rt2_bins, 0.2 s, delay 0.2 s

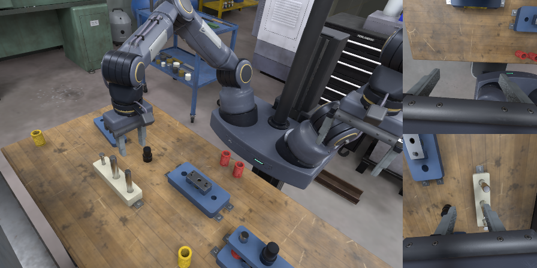R 564 -130 164, 0 0 -100, 100 2 0, 50. L 293 288 291, 0 0 -100, 0 -100 0, 110. Base. Camera 806 317 636, -58 -50 -64, -71 70 9

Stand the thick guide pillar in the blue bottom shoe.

0 135 121 115 128 128 128 139 128 128 128 128 128 128 0 128 128 128
